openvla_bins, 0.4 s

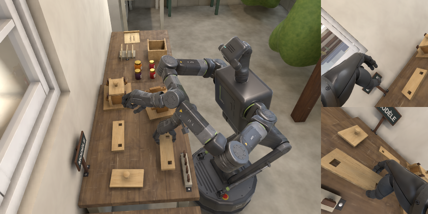R 25 171 1229, 4 72 69, -100 6 -1, 59, tips 15 7 124, 24 81 125, 7 81 125, -10 40 59, -21 40 54. L -127 2 1052, -53 55 64, 78 62 11, 34, tips 15 -22 125, 23 -71 125, 6 -71 126, -10 -40 66, -21 -39 60. Base. Camera 1035, -1 -72 -69

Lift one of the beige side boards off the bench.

98 71 153 130 154 100 118 128 128 128 128 128 128 128 128 128 128 128 127 128 129 127 128 128 128 128 128 128 91 128 128 128 128 128 128 128 128 128 128 128 128 128 128 128 128 128 128
